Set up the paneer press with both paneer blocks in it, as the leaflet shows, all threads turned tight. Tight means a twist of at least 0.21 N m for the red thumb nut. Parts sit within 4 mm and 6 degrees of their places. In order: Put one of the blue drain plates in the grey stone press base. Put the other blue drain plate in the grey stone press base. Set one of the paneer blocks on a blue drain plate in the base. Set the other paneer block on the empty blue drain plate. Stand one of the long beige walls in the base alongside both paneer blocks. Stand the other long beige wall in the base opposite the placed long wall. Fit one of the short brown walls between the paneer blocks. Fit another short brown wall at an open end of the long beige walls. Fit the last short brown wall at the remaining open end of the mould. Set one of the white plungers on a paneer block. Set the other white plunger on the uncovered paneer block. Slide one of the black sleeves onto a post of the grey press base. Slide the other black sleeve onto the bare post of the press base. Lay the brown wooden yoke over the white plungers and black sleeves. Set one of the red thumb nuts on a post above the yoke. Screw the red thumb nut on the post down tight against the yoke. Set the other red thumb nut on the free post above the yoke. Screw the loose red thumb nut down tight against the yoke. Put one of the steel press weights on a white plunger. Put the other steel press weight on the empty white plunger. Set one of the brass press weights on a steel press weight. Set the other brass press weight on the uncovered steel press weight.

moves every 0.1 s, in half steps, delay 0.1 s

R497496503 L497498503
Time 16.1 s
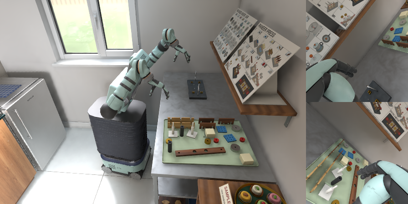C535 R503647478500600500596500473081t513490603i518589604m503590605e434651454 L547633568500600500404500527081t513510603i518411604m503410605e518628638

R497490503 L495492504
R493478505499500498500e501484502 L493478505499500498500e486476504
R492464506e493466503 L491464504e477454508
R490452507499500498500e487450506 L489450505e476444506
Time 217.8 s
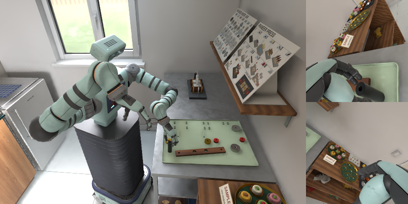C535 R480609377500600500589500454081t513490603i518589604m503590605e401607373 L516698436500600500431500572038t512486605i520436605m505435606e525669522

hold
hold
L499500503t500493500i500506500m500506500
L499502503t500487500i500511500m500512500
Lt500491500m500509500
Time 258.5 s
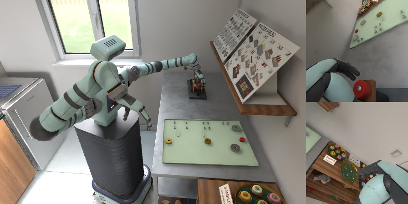C535 R481608378499600500589500454081t513490603i518589604m503590605e401607373 L585687574500600499444500583063t513499605i520423605m505423605e504659606

L498496496
L509496481
L520496470
L524496479
L522496495
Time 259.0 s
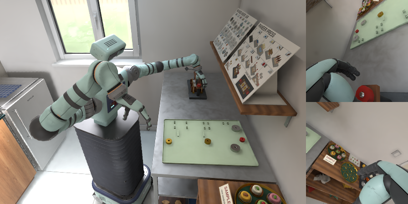C535 R481608378500600500589500454081t513490603i518589604m503590605e401607373 L588687570500600500444500583064t513500605i520423605m505423605e508659602

L520496496
L519496488t499495500
L513496479t499493500
L504496474t501490501
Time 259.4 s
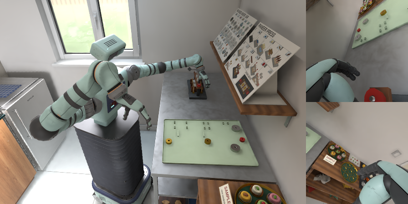C535 R481608378500600500589500454081t513490603i518589604m503590605e401607373 L592687569500600500444500583069t512505604i520423605m505423605e511659599

L492494473t505491501
L484494472t508492501
L474496481t512494501
L469496494t514499501
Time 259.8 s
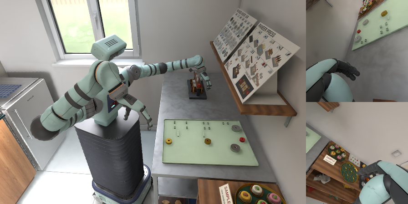C535 R481608378499600500589501454081t513490603i518589604m503590605e401607373 L593687564500600500445500584058t503494603i520423605m505423605e512659598

L470496506t513505501
L475498513500498500500t509508500
L483500521t504510500
L493498525t497506500e493504505
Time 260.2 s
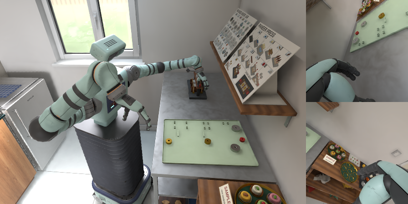C535 R480608378500600500589500454081t513490603i518589604m503590605e400607373 L587687564500600500444500583057t519492605i520423605m505423605e508659602

L501498523t494503500e503506497
L508498518t493502500
L516496513t492501500
L520496506t491499500
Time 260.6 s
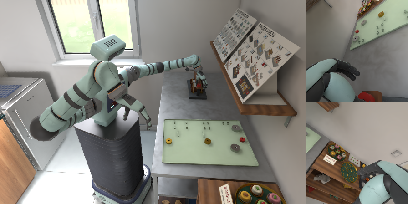C535 R481608378500600500589500454081t513490603i518589604m503590605e401607373 L587687569500600500444500583064t519500604i520423605m505423605e507660603

L521498498t491496500
L520498487
L513496479t497493500
L504494474t500492501
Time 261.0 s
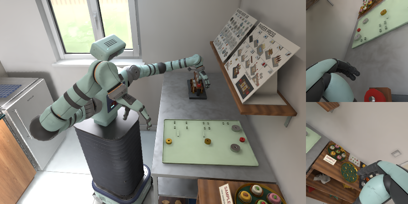C535 R481608378500600500589500454081t513490603i518589604m503590605e401607373 L592687569500600500444500583067t509503604i520423605m505423605e511660599

L493494475t503492501
L483494477t507493501
L477496482t510495501
L472496490t514500502
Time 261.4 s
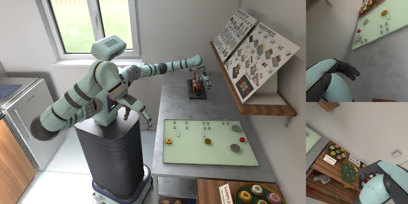C535 R481608378499600500589501454081t513490603i518589604m503590605e401607373 L592687565500600500445500583058t501494603i520423605m505423605e512660598

L470496502t515505502
L472498512t513510501
L481498521t508513500
L491500526t503512499
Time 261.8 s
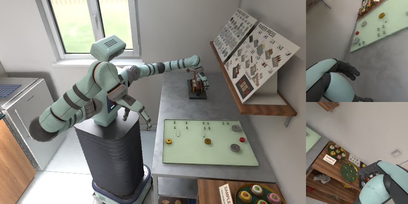C535 R480609377500600500589500454081t513490603i518589604m503590605e401607373 L587686564500600500444500583053t517489605i520423605m505423605e508660602

L501500523t499508499
L511498519t494502499
L516496513t493499500
L519496503t494497500
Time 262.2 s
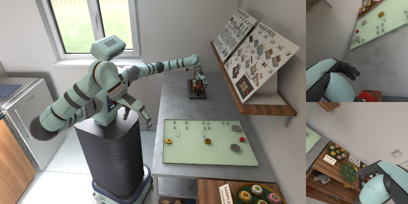C535 R481608378499600500589500454081t513490603i518589604m503590605e401607373 L588687569500600500444500583065t518501604i520423605m505423605e507660603

L520496496t494495500
L519496488
L512496477t497493501
L507496471t500493501
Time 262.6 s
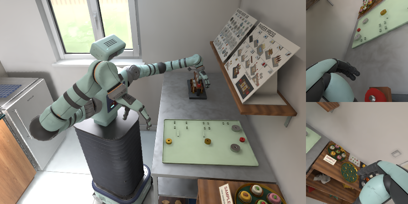C535 R481608378500600500589500454081t513490603i518589604m503590605e401607373 L592687570500600500444500583066t510502604i520423605m505423605e511659599

L507494466t504493501
L510494472t507493501
L508496503t506497501
L505496537t502502500
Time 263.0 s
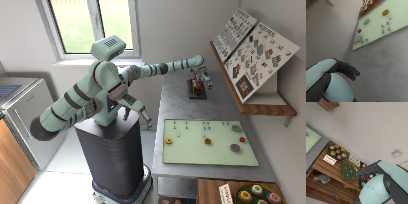C535 R481609378499600500589501454081t513490603i518589604m503590605e401607373 L595687563500600500444500583060t510496604i520423605m505423605e514660595

L488496547t501503500
L468496542t500503500
L447498529
L439496516
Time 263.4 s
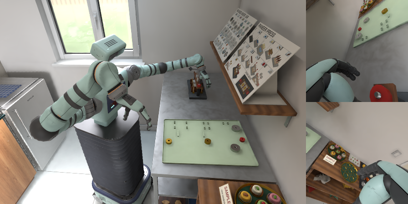C535 R481608378499600500589500454081t513490603i518589604m503590605e401607373 L593687572500600500444500583062t513497605i520423605m505423605e511659599

L459494505
hold
hold
L499498498
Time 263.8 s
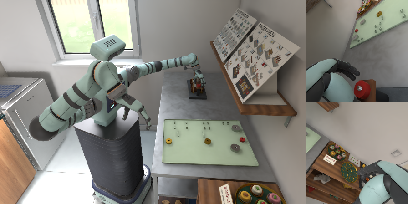C535 R480608378500600500589500454081t513490603i518589604m503590605e401607373 L584687574500600500444500583063t512499605i520423605m505423605e504659606

L497498499500494500500t500499500i500503500m500503500
L496496502500464500500t500493500i500508500m500509500
L496496502500432500500t500489500i500512500m500512500
L496496500500418500500t500490500i500512500m500512500e466478528
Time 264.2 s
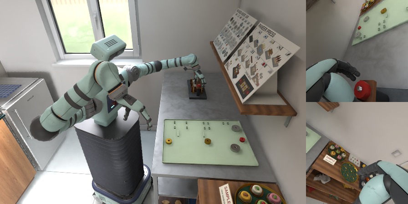C535 R481608378499600500589501454081t513490603i518589604m503590605e401607373 L585687574500600500434500575058t512497605i520427605m505427605e502658608

L496496500499416498500t500490500i500512500m500512500
L497496499499416498500t500490500i500512500m500512500
L499498498500422500500t500490500i500505500m500505500
L500496500500452500500t500498500i500501500m500501500
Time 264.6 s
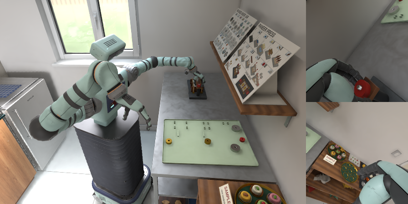C535 R480608378499600500589500454081t513490603i518589604m503590605e401607373 L584687574500600500402500521031t512484605i520441606m506441606e496650613

Lt501493498i499505499m500505498
Lt503478492i498512496m499512495
Lt504466485i497519493m499518492
Lt504467485m499517492
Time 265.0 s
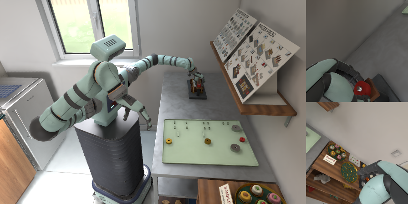C535 R481608378499600500589500454081t513490603i518589604m503590605e401607373 L585687574500600500400500500023t513479604i520443605m505443605e497646613

L498496501t504465483i497522491m499520491
Lt504466484i497522492
Lt503469486i497520493m500518493
Lt502472488i498518494m501515494
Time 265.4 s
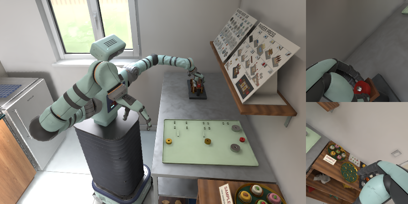C535 R481608378500600500589500454081t513490603i518589604m503590605e401607373 L585687574500600500400500500021t513478604i520445605m503445605e497646613

L496496502500506500500t501475490i499516495m502513495
L496496502500536500500t500478493i499514496m501511496e494522502
L496496502500568500500t500481494i498512496m501510496
L498498501500582500500t499484495i498511497m500509496
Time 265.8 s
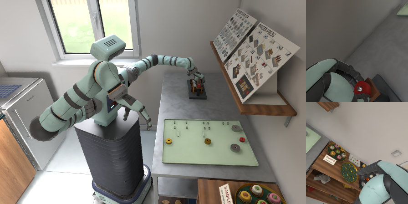C535 R481608378500600500589500454081t513490603i518589604m503590605e401607373 L585687574500600500401500512021t513479604i521445606m505444605e497648613

L498498501500586500500t499486496i498510497m500508497e521546478
L497498499500586500500t499486496i498509497
L497498499500588500500
L498496501500588500500t499482495i498511497m500509497
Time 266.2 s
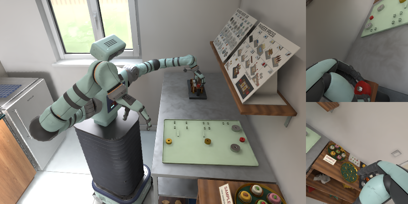C535 R481608378500600500589500454081t513490603i518589604m503590605e401607373 L585687574500600500428500570022t513480604i520445606m505445605e501657609

L499496498500580500500t500478493i498513496m500511496
L499496498500548500500t499475491i498515495m500512495
L497496499500518500500
Li498514495
